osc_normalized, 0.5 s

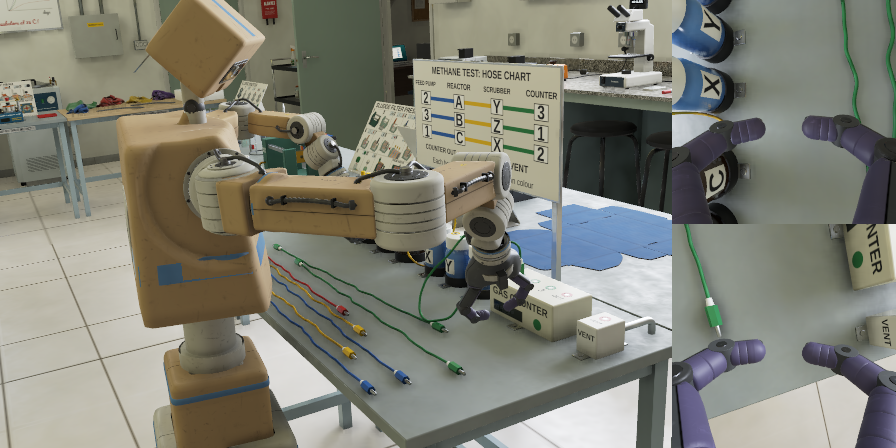R 462 -285 110, 26 36 -90, 97 -12 23, 26, tips 0 -22 130, 0 21 130. L 430 249 109, 33 -46 -83, -95 -15 -29, 26, tips 0 22 130, 0 -21 131. Base. Camera -122 -1327 629, 27 92 -28, 95 -30 -7

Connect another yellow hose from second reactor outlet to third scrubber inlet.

[-0.194, -0.181, -0.125, -0.384, 0.249, 0.086, 0.58, 0.000, 0.000, 0.000, 0.000, 0.000, 0.000, -0.084, 0.420, -0.129, 0.484, 0.322, -0.073, 0.58, 0.000, 0.000, 0.000, 0.000, 0.000, 0.000, 0.000, 0.000, 0.000]
